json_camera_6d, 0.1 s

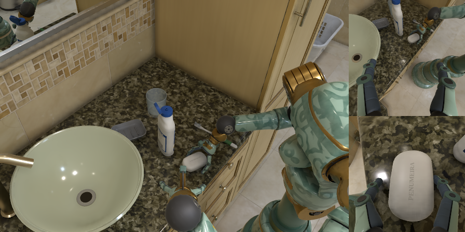R 74 165 1163, -58 78 25, -59 -61 53, 71, tips 0 -41 97, 0 41 97. L 19 164 788, 2 -9 100, 100 7 -1, 83, tips 0 50 96, 0 -49 97. Camera 980, 3 -67 -74
{"right": {"position": [0.074, 0.165, 1.163], "rotation": [-0.567, -0.155, -0.809, -0.589, -0.610, 0.530], "gripper": 0.071, "thumb": [0.000, -0.041, 0.097], "index": [0.000, 0.041, 0.097]}, "left": {"position": [0.019, 0.164, 0.788], "rotation": [0.071, -0.993, -0.092, 0.997, 0.072, -0.009], "gripper": 0.083, "thumb": [0.000, 0.050, 0.096], "index": [0.000, -0.049, 0.097]}}

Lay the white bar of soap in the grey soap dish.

{"right": {"position": [0.072, 0.161, 1.164], "rotation": [-0.590, -0.179, -0.788, -0.546, -0.631, 0.552], "gripper": 0.061, "thumb": [0.000, -0.040, 0.098], "index": [0.000, 0.037, 0.098]}, "left": {"position": [0.019, 0.164, 0.788], "rotation": [0.072, -0.993, -0.092, 0.997, 0.073, -0.008], "gripper": 0.083, "thumb": [0.000, 0.050, 0.096], "index": [0.000, -0.049, 0.097]}}
